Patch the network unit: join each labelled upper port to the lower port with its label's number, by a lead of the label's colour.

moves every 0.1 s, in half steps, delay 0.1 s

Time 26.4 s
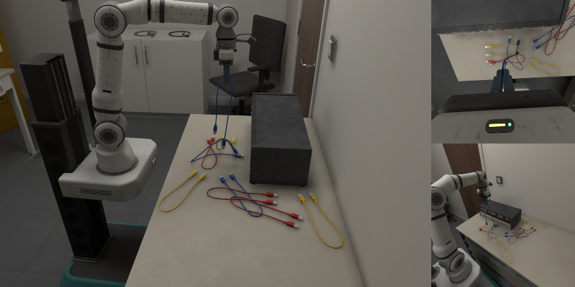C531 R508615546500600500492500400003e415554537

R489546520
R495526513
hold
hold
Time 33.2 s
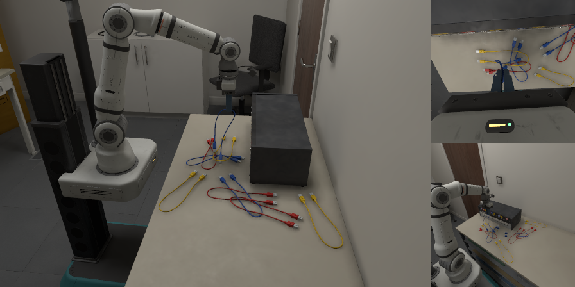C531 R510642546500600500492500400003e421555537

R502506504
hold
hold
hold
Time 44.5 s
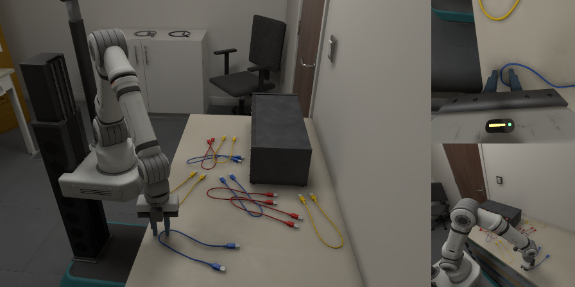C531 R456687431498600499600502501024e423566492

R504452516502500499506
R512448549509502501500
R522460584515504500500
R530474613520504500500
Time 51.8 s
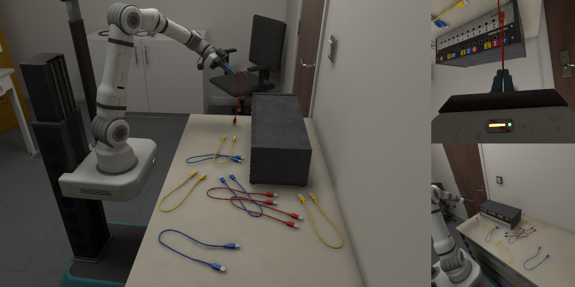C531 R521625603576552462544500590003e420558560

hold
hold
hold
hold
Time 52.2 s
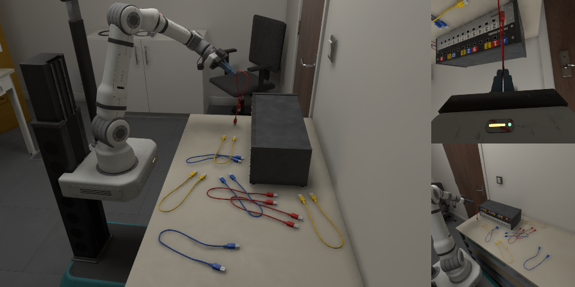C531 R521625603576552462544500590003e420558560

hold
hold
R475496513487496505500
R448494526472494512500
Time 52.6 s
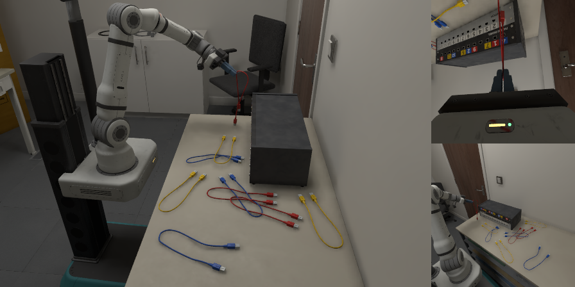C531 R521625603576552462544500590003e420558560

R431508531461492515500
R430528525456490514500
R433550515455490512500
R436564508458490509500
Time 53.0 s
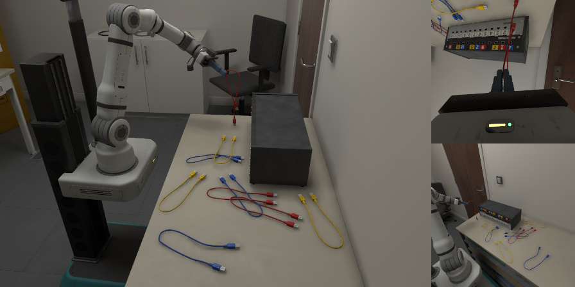C531 R508627609574548453538528588003e418559565

R444574500466488506500
R448576496472488505500
R452580494476490504500
R455582495477490503500
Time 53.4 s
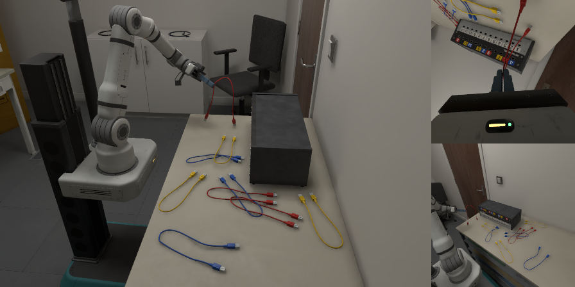C531 R495642609576539448528552580003e417562574

R457582492481492501500
R459582489486492502500
R460584489489494500500
R462584488492496501500
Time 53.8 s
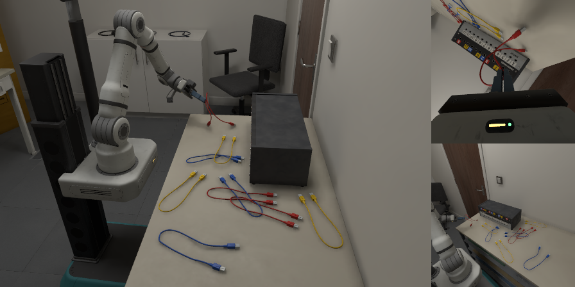C531 R486660608579532448523564574003e418568585

R469572489
R477556492498498501500
R487530495
R497510497
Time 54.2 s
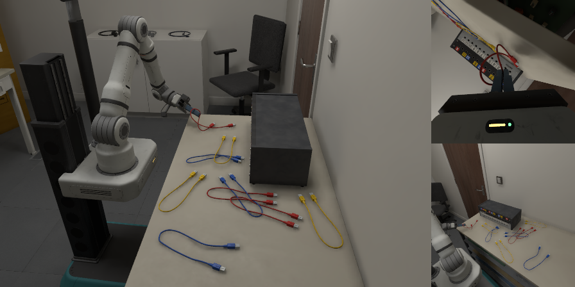C531 R479675606581530449521567572003e418575595

hold
hold
hold
hold
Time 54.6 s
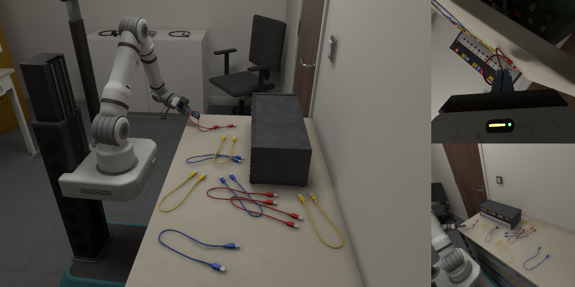C531 R479677605581530449520567572003e418576596

hold
hold
hold
hold
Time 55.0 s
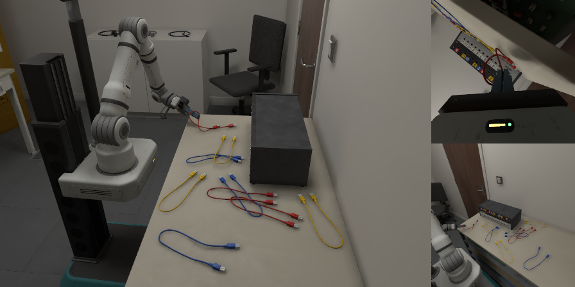C531 R479677605581530449520567572003e418576596

hold
hold
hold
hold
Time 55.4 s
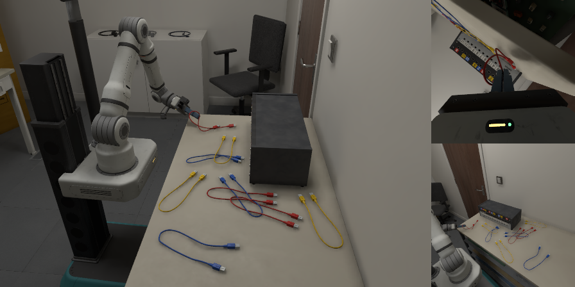C531 R479677605581530449520567572003e418576596

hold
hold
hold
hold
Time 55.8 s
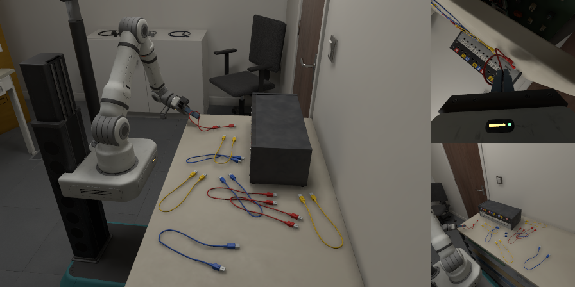C531 R479677605581530449520567572003e418576596

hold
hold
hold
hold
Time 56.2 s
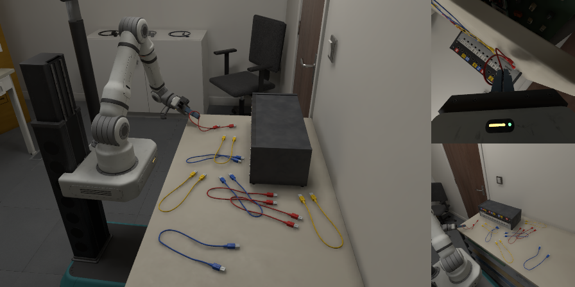C531 R479677605581530449520567572003e418576596

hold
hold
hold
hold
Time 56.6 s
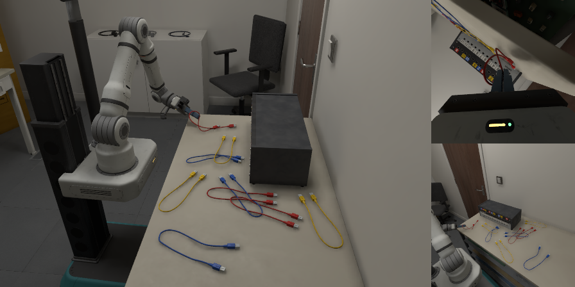C531 R479677605581530449520567572003e418576596

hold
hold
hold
R500500500502502499500
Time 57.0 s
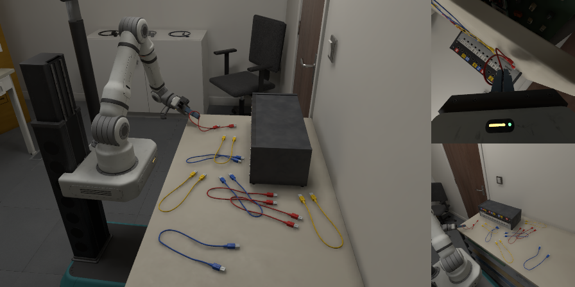C531 R479677605581530449520567572003e418576596

R501498497508514499500
R501496493516526497500
R502496490523536497500
R504494490526542494500
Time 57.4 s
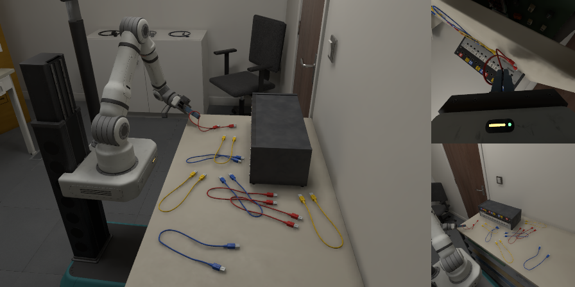C531 R479676605576532444528562573003e419576596

R505494491527544491500
R504496490526544489500
R502496490525544487500
R505496491526544485500
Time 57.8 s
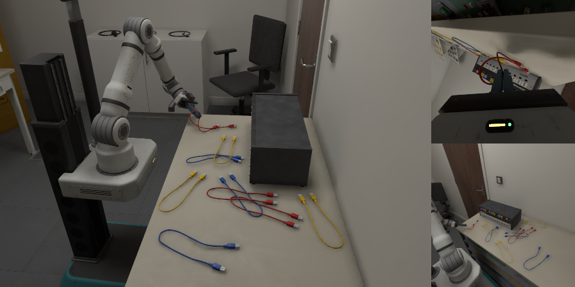C531 R480675602558541429555545571003e424576594

R505496491525542483500
R503496492523542482500
R503498492520542481500
R505498491519540479500
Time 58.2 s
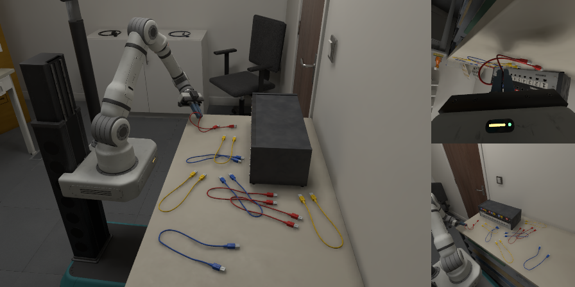C531 R480674601539549422579525555003e428576592

R505498491518540477500
R504500494516540476500
R506502493513540475500
R506500493511540474500
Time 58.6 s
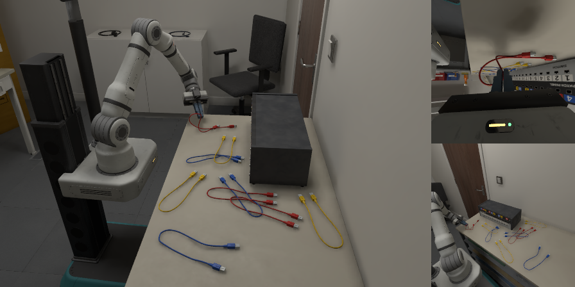C531 R481674599524554420595504531003e432576590

R505500491509540475500
R504502494508540473500
R504502494506540474500
R504502494504540472500
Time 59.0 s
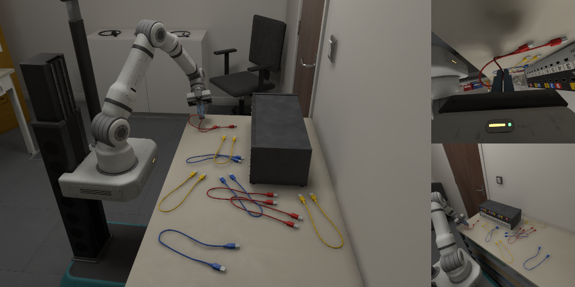C531 R483675597511557418599483501003e436578590

R506504493500540474500
R505504491498540475500
R504504494498540475500
R502504495496540476500
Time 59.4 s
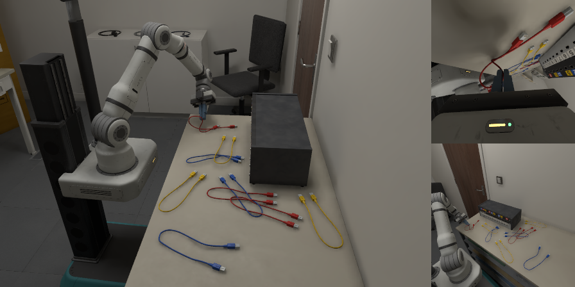C531 R484675596497557418589464472003e441580589

R502506495494534481500
R503504497495526487500
R501502497497514493500
hold
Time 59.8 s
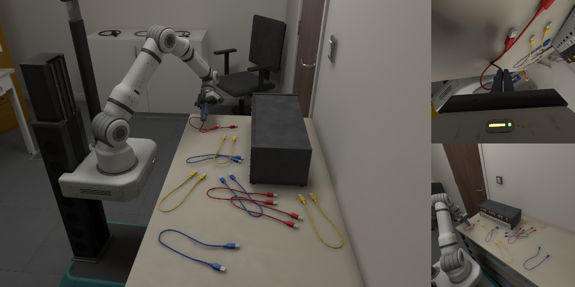C531 R484676595485555418573451453003e446584590

hold
hold
hold
R500500496513498501500
R498504490528498504500
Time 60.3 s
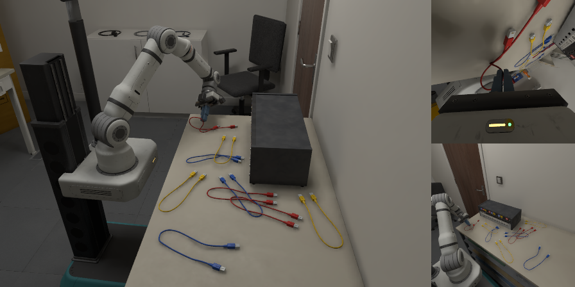C531 R484676595484555418572450452003e446584590

R496504484538498503500
R497508484544500501500
R497508484545502498500
R496508484547504498500
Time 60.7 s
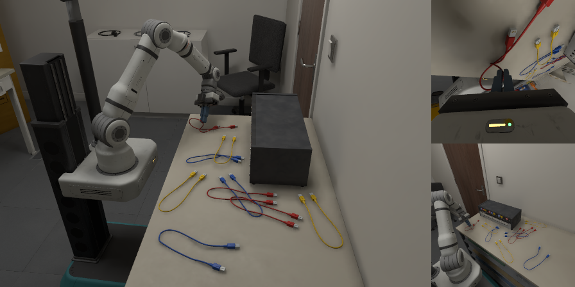C531 R484678592484574434573464442003e442575580

R496510486546508496500
R496510486544510492500
R498512486545512489500
R498514486544516486500
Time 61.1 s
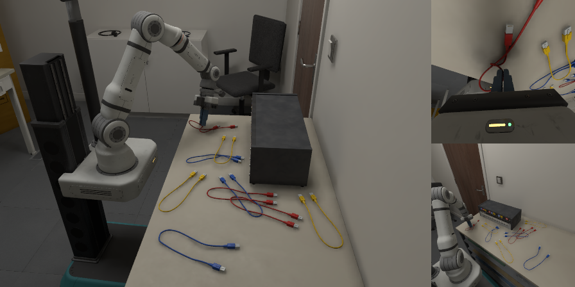C531 R483680589484592463569484430003e437566566

R498516486543518484500
R497518488541520483500
R498516490532518484500
R501514491522514486500
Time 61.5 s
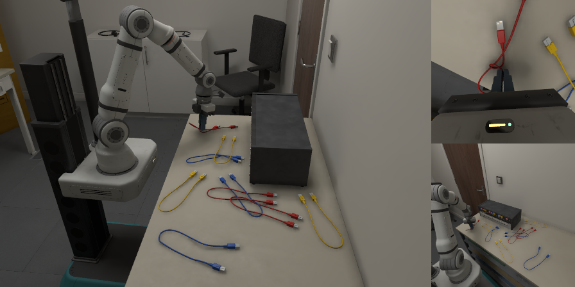C531 R482684586493600496559501419003e430560554

R500508496511508491500
R499502498505504496500
hold
hold
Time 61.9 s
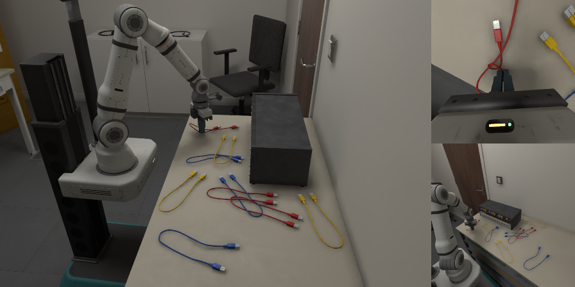C531 R482685585500600507553506415003e427558551

hold
hold
hold
hold
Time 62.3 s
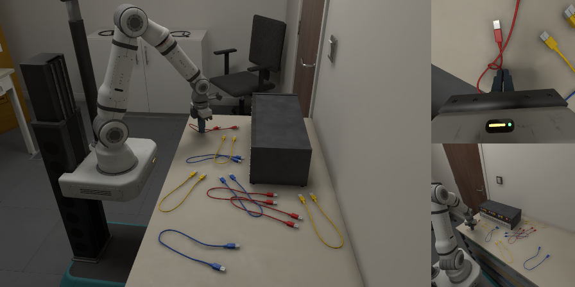C531 R482686585500600507553506415003e427558551

hold
hold
hold
hold
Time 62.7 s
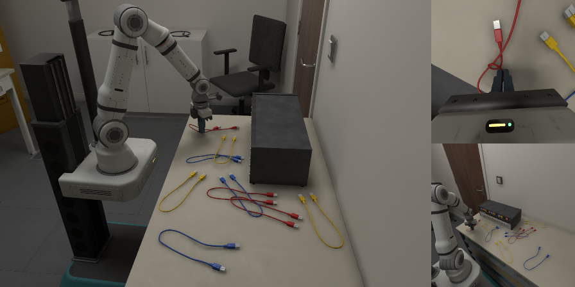C531 R482686585500600507553506415003e427558551

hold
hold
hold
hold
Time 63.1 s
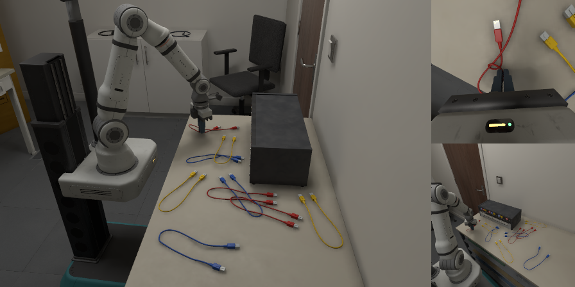C531 R482686585500600507553506415003e427558551

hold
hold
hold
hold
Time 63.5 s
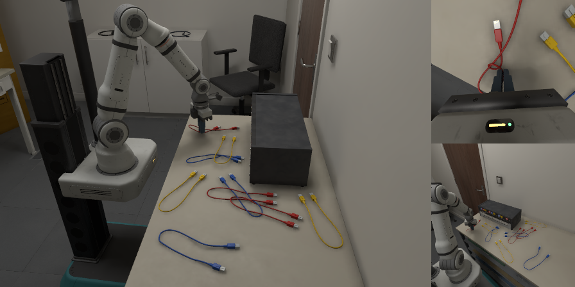C531 R482686585500600507553506415003e427558551

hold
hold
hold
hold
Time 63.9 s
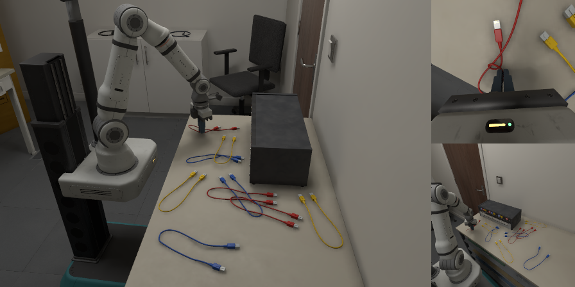C531 R482686585500600507553506415003e427558551

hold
R500500500500500500531
hold
hold
hold
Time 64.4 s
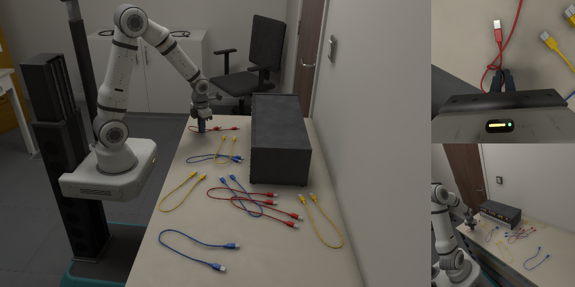C531 R482686585500600507553506415011e427558551

hold
hold
R500496500
R500472500
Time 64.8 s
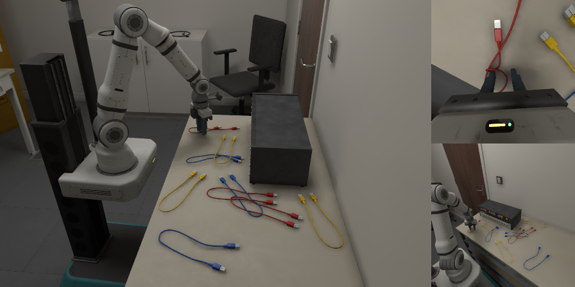C531 R482686585500600507553506415034e427558551

R501446497500500500496
R508432492501494497500
R519436488501488493500
R542456476507474486500
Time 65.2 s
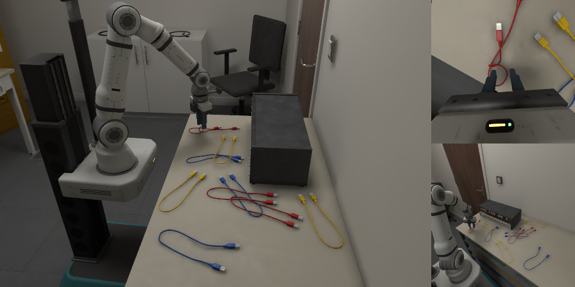C531 R483676584501600508554506416030e421556547

R566476466512460477500
R586494462518454475500
R594502460521452474500
R594510460524452475500
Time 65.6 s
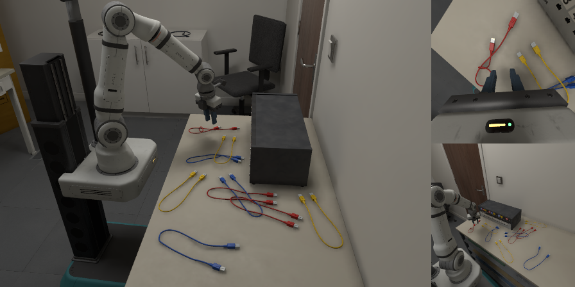C531 R495670578511598518574504433030e420555543

R588516463526454478500
R571524472521460483500
R547530482514472487500
R521526493508484494500
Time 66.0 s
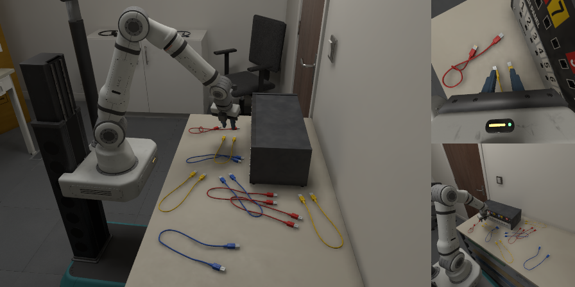C531 R513673570515591539592501461030e434559539

hold
R502502499
hold
hold
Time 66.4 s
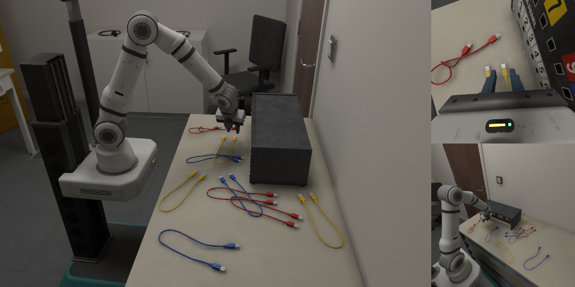C531 R516677569515589544595500468030e439561538

hold
R498500501
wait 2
R502518499500504500500
R504536500500508500500
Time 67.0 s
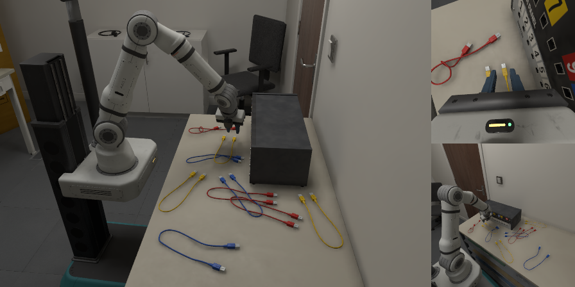C531 R516677569515589544595500467030e439561538

R504542500500508500500
R502536499
R498528501
R498520501
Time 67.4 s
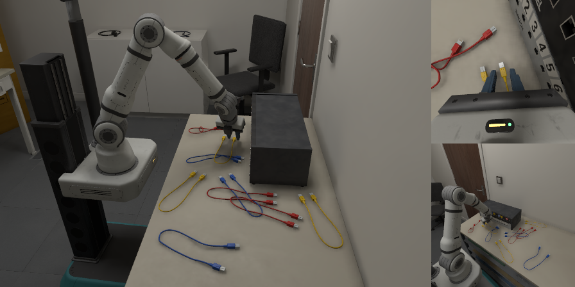C531 R517685569517589543593500463030e444564539

R500510500
hold
R500502500500500500470
hold
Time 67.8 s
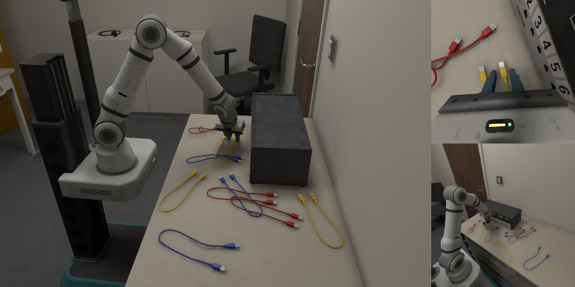C531 R517687569517589543593500464030e446565539

hold
hold
R502502499
hold
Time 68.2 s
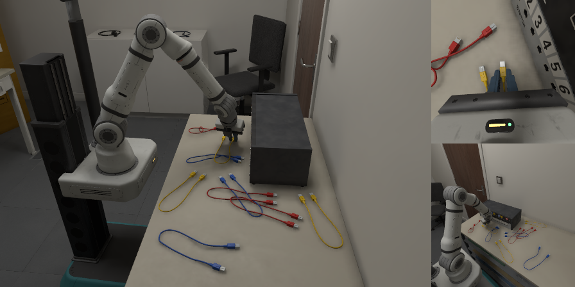C531 R517687569517589543593500464013e446565539

hold
hold
R502484499498506501500
R501466497496514502500
R497466493494528502500
